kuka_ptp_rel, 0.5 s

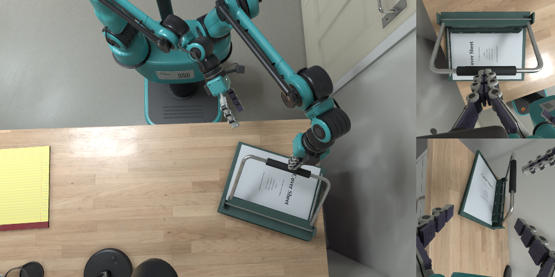R joints -57 -6 113 -40 37 166, 423 248 1062, 76 46 -46, 61 -22 76, 116. L joints 27 22 73 12 79 -35, 587 399 1130, 26 -10 -96, -14 -99 6, 0. Torso joints 9. Camera 665 144 2076, -17 0 -98, 3 100 -1

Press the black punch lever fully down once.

R: PTP_REL {A1 0.09, A2 0.11, A3 0.04, A4 0.16, A5 -0.04, A6 -0.16}
R: GRIP(116.0)
L: PTP_REL {A1 -0.56, A2 -1.03, A3 9.20, A4 -3.15, A5 2.73, A6 1.08}
